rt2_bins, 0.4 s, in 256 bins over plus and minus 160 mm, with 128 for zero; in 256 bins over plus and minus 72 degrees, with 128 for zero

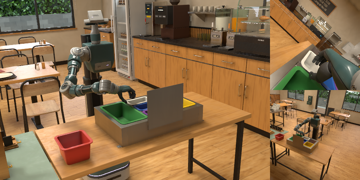R 551 -10 149, -4 45 -89, -19 87 45, 33, tips 15 21 124, 21 68 126, 4 68 125, -13 69 122, -28 71 109. Base. Camera 2056 -808 756, -83 47 -31, 50 86 -4

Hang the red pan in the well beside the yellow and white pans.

0 143 86 147 128 129 110 180 128 131 128 128 128 128 128 128 128 128 128 128 128 128 128 128 128 128
